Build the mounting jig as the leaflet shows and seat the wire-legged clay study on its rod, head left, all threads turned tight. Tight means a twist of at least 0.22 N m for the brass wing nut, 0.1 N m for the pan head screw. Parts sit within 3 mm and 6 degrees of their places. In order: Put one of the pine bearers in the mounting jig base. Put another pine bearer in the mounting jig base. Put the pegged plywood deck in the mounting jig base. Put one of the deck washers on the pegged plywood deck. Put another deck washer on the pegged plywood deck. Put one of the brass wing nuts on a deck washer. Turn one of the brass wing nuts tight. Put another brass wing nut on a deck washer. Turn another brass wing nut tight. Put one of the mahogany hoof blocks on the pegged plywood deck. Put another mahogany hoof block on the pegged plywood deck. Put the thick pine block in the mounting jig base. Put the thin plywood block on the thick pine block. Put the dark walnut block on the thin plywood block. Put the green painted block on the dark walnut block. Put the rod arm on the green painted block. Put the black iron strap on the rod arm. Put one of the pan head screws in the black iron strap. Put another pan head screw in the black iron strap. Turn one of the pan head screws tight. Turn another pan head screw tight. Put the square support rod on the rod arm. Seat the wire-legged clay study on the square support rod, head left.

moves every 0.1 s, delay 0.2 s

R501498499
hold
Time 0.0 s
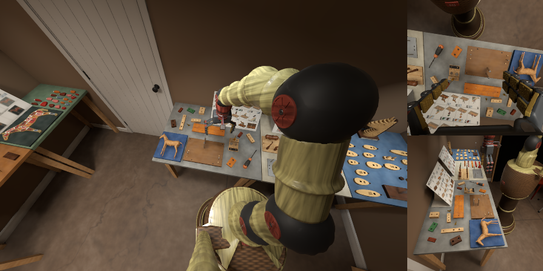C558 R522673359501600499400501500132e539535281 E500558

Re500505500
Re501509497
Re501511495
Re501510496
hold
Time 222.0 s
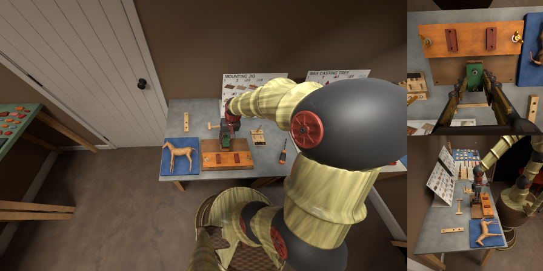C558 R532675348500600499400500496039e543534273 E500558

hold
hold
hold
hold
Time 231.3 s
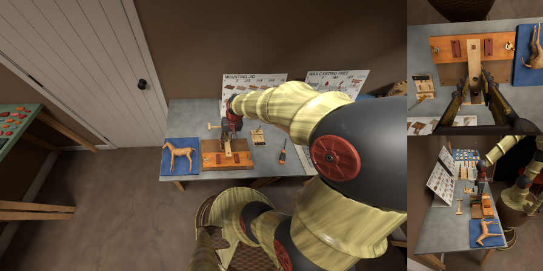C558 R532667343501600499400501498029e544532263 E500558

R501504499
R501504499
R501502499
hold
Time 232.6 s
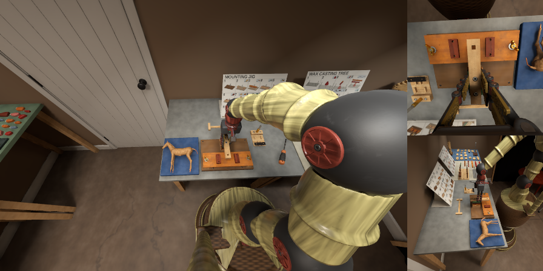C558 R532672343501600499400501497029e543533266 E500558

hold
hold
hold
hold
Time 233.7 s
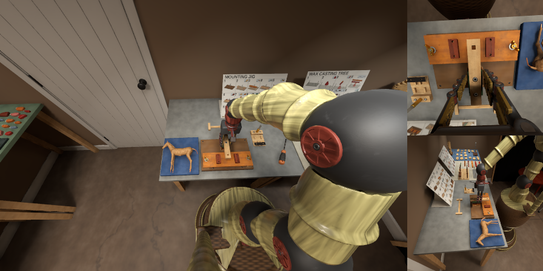C558 R532672342501600499400501497044e543533266 E500558

R515475501
R529477503
R543487507
R550502508500500500540
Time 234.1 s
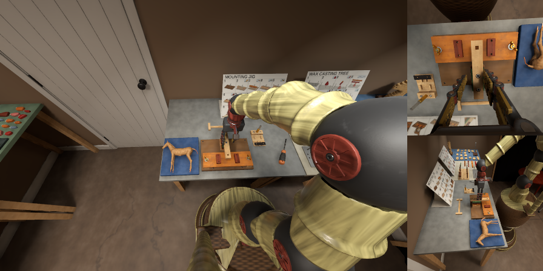C558 R538664344501600499400500497044e545531261 E500558

R553512508500500500540
R553516508500500499540
R553518507501500499540
R552519507501500499540
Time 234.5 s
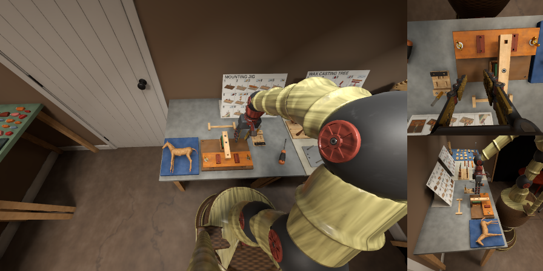C558 R560669347499600499400499497044e549532267 E500558

R552519507501500499540
R551521507500500498536
R546524506
R539525505
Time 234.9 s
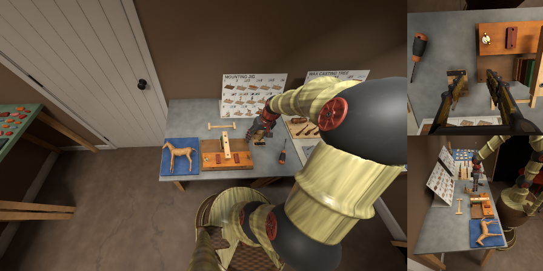C558 R581678350499600499400499497073e556536277 E500558

R527522503501500499500
R515517501
R505510499
R501503500
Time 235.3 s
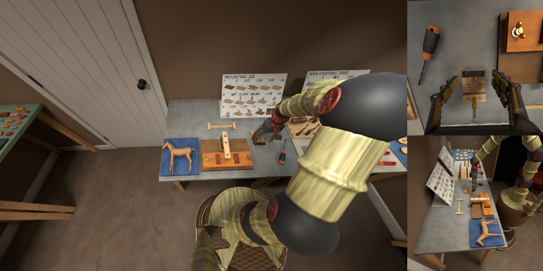C559 R590686351498600499400498497088e562541285 E500558

hold
hold
hold
hold
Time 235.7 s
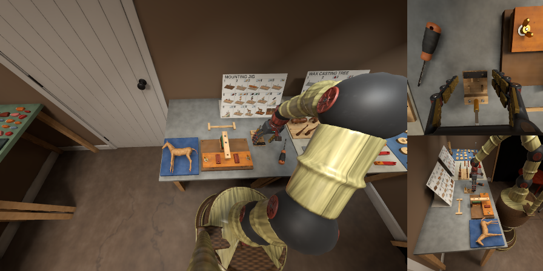C558 R591687352499600500400499497088e563541286 E500558

hold
R499499498
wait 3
R499504500
R499511501
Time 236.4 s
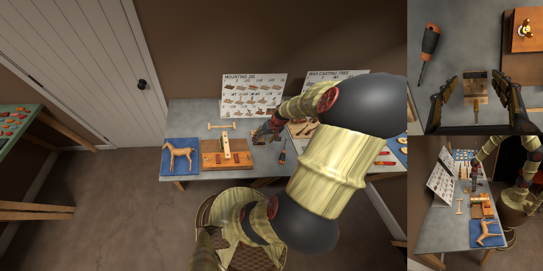C558 R590687352499600500400499497088e563541286 E500558

R500514501
R501512500
R500506499
hold
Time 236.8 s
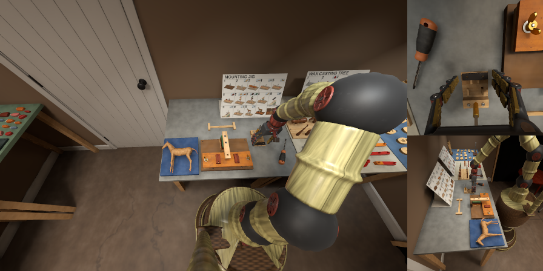C559 R590693352499600499400499497088e564544289 E500558

hold
R500499499500500500474
R500499499
hold
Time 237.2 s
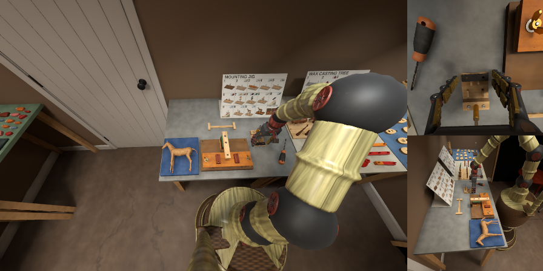C558 R590693352499600499400499497088e565544290 E500558

hold
hold
hold
hold
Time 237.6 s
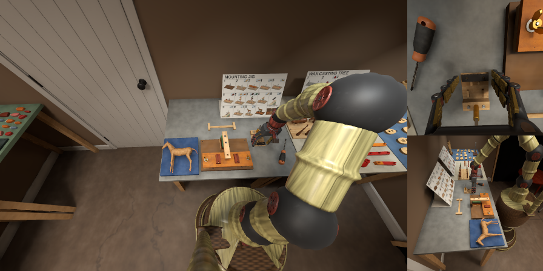C558 R590693352499600499400499497075e565544290 E500558

hold
hold
hold
hold
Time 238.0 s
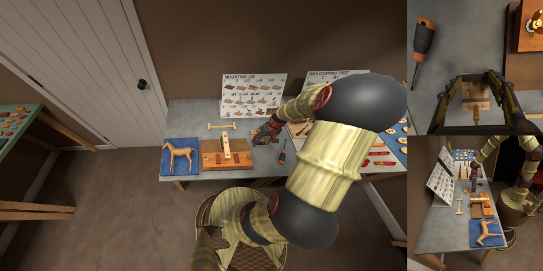C558 R590693352499600499400499497071e565544290 E500558

hold
R498490499500499500500
R494480499500496500500
R482470498500487500500
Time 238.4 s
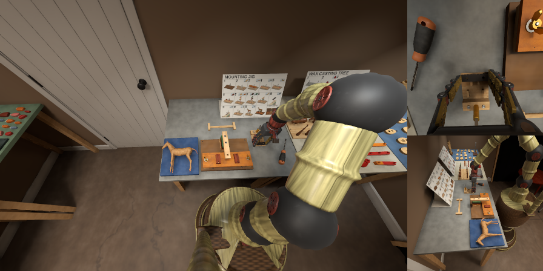C559 R590691352499600499400499496071e564543289 E500558

R467466496500478500500
R455467495500470500500
R449470495500466500500
R446473495499464501500
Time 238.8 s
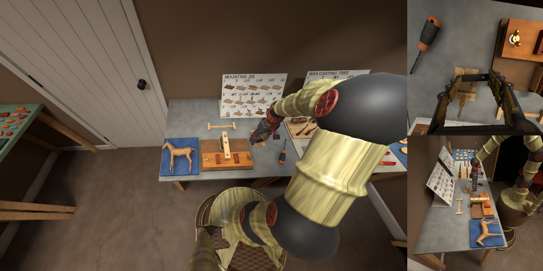C558 R579680351500600500405500469071e556537279 E500558

R446474496499463501500
R446475496499463501500
R446475495500463501500
R445476494500463502500
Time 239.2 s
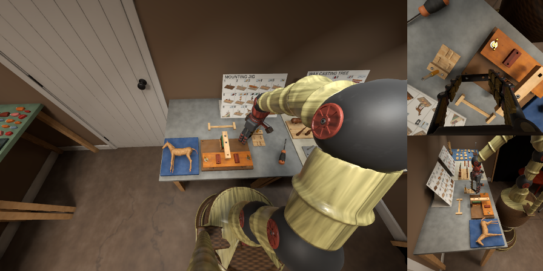C558 R554668350502600499438500421071e548533270 E500558

R445479494499462502500
R447488495499463502500
R451498496499466502500
R467508497500477502500
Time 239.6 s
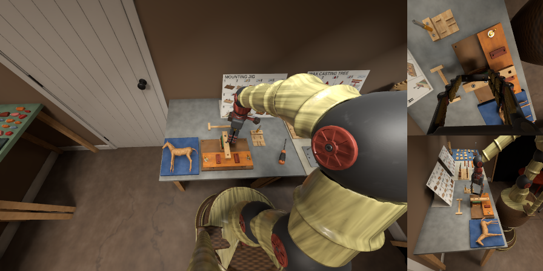C558 R532662348501600499486499401071e544531264 E500558

R484513498500488501500
R497511498
R500505499500499501500
hold
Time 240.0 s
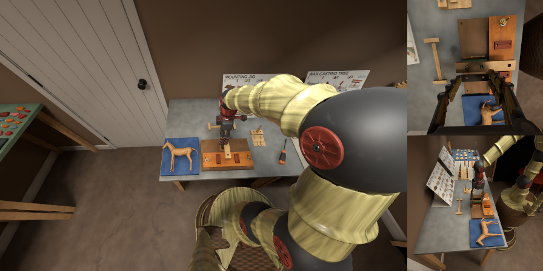C558 R526666348501600499503499400071e542532267 E500558

hold
hold
hold
hold
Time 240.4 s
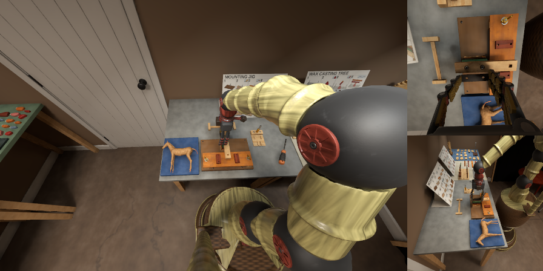C558 R525666348500600499503499400071e542532267 E500558

R502499499
hold
hold
R502498499
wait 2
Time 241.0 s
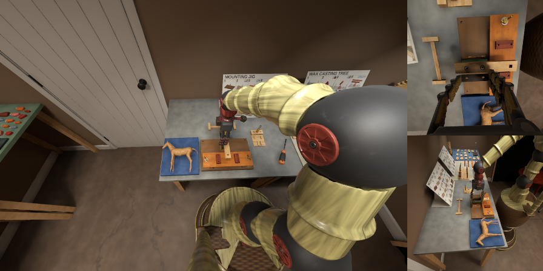C558 R526667348500600499503499400071e542532267 E500558

R505499499
R509500499
R513501499
R513501499
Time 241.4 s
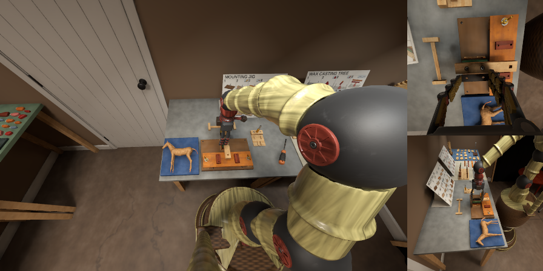C558 R527667348500600499503499400071e543532267 E500558

R511502499
R507503500
R504503500
R502502499500500500511
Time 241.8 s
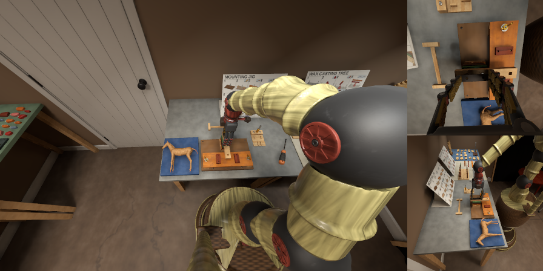C558 R531668348500600499503499400071e543533268 E500558

R501501499
hold
R501499499
hold
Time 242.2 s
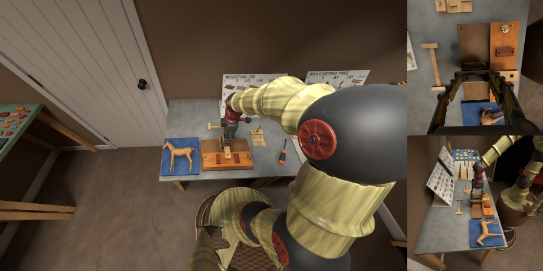C558 R532669348500600499503499400075e543533269 E500558

hold
hold
hold
R503491499
R507485501500501500500
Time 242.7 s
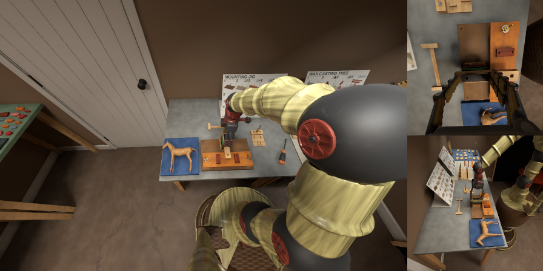C558 R532669348500600499503499400082e543533269 E500558

R519486508500504500500
R532493515500507500460
R541502520500508500460
R545508522500509500460
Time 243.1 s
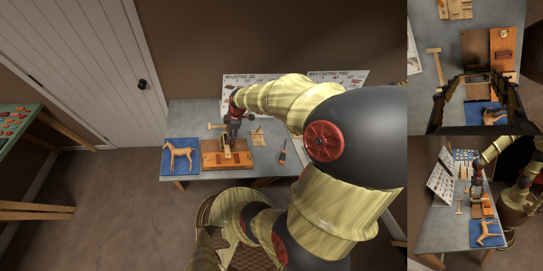C558 R541665353500600499496499400082e545532269 E500558

R546512522500509499500
R546512522501509499500
R545513522501509499460
R545513521501509499460
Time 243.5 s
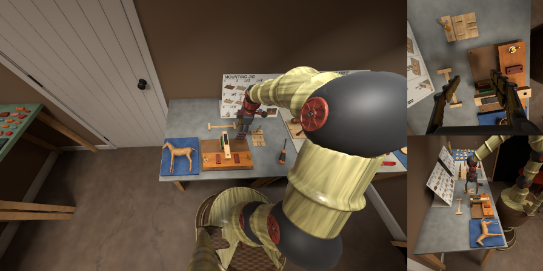C559 R557670360499600498485498401073e550536279 E500558

R545515521501509498460
R544516521501509498462
R540519519501508499500
R534520516501507499500
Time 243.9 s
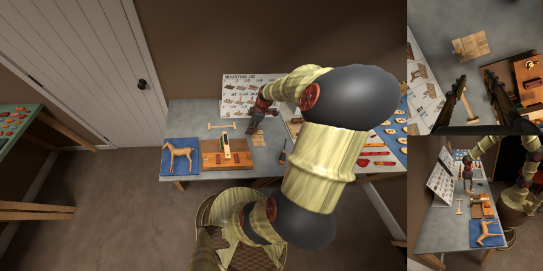C559 R575676370499600498472498404038e557541291 E500558

R523519510
R512514505501502499500
R503508501
R501502500
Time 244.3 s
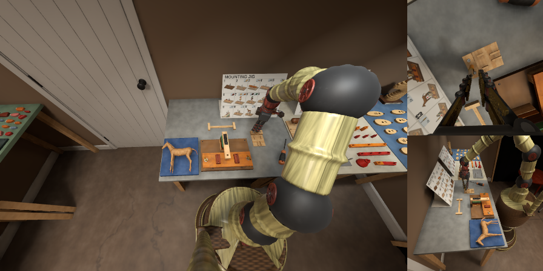C559 R585685374499600499466498406018e562546298 E500558

R500500499
hold
hold
hold
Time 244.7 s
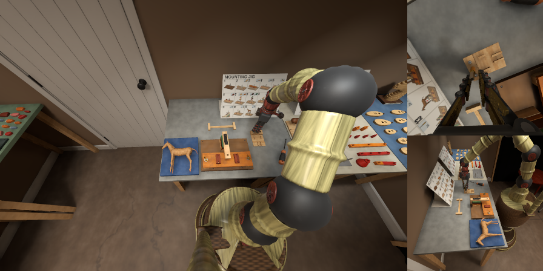C559 R585685375500600499466499406018e563547299 E500558

hold
R499498499
R498498499
hold
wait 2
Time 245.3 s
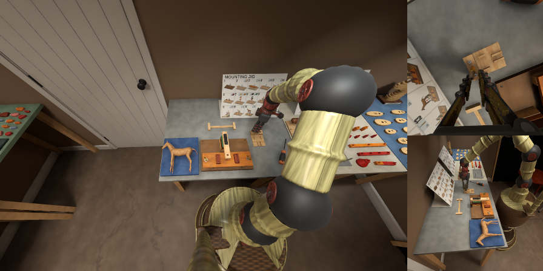C559 R585685375500600499466499406018e562547299 E500558

R500505499
R500512499
R499516499
R500513499500501500500
R500507498
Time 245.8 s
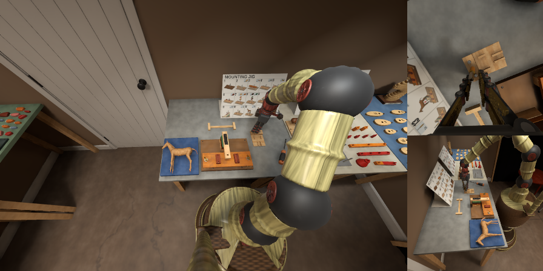C559 R585690375500600499466499406018e563549301 E500558

hold
hold
R500500499500500500488
hold
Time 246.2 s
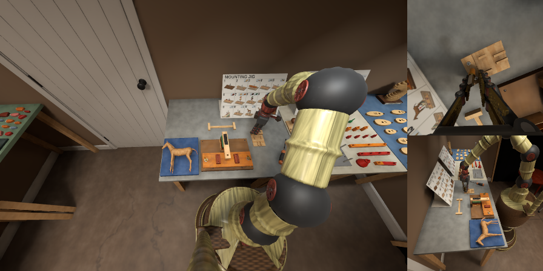C559 R585692374500600499465499406018e563549302 E500558

hold
hold
hold
hold
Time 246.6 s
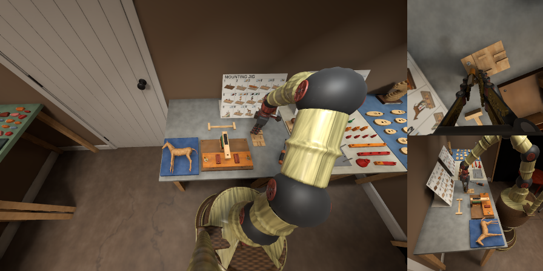C559 R585692375500600499465499406008e563550302 E500558

hold
hold
R499489499
R497480498
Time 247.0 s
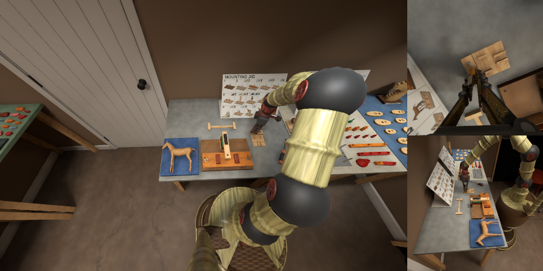C559 R585692374500600499465499406007e563550302 E500558

R488469492500498500500
R476465485500496500500
R464466479500495500500
R457470475500494500500
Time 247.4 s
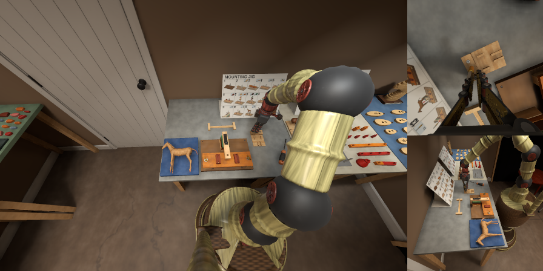C559 R580682371500600499468499405007e559544294 E500558

R454475473499494500500
R454476473499494500500
R454477473499494501500
R454477473500493501500
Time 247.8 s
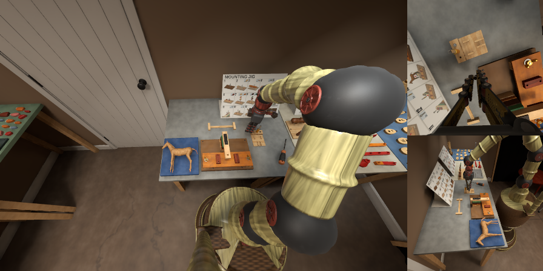C558 R565672363501600499474499403007e551536280 E500558

R454477472499493501500
R454478471499493501500
R455483473499494501500
R458489475499494501500
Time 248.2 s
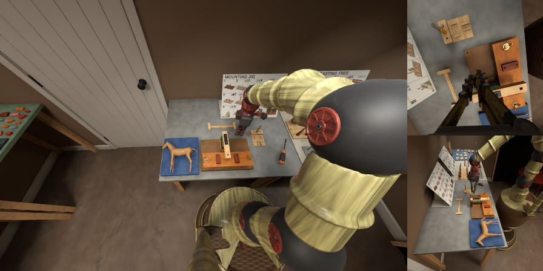C558 R543662351501600500485500401007e546532266 E500558

R470499482499496501500
R484506490
R495508495499499502500
R499503498
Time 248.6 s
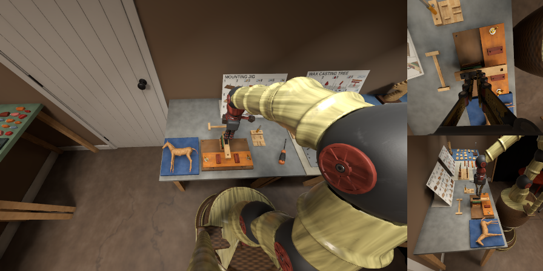C558 R531660344502600499490499400007e544531260 E500558

hold
hold
hold
hold
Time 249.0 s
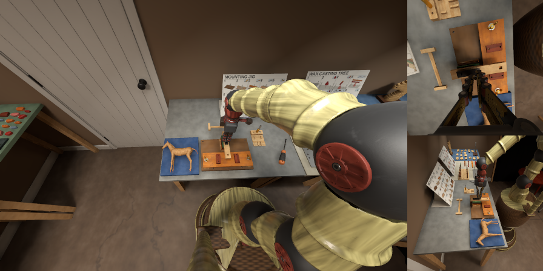C558 R530662343501600499491499400007e544531260 E500558

R501499500
R502499500
hold
hold
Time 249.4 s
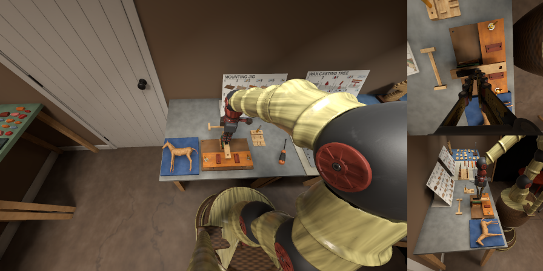C558 R530662343500600499491499400007e544531261 E500558

hold
R502499498
R504500498
R505501498
R506502498
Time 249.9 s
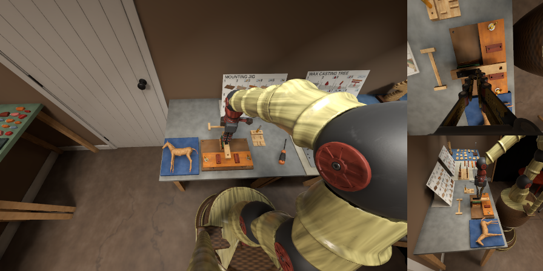C558 R531663343500600499491499400007e544531260 E500558

R505502498
R503503499
R502503499
R501504499
